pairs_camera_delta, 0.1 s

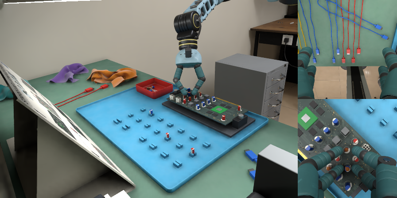R 131 -25 764, 3 100 2, -99 3 16, 14, tips 19 -15 131, 19 15 131, -19 15 132, -19 -15 131. L 312 -39 276, 10 90 43, -58 -30 75, 112, tips 19 66 131, 19 -66 131, -19 -66 131, -19 66 131. Base. Camera 381, -9 -90 -43

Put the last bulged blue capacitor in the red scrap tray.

R: position x=+0 y=+1 z=+0 grip=-2 thumb thumb_x=+0 thumb_y=+2 thumb_z=+0 index index_x=+0 index_y=-2 index_z=+0 middle middle_x=+0 middle_y=-3 middle_z=+0 ring ring_x=+0 ring_y=+3 ring_z=+0 | L: position x=+0 y=+0 z=+0 | base forward=+0 left=+0 turn_left=+0.0
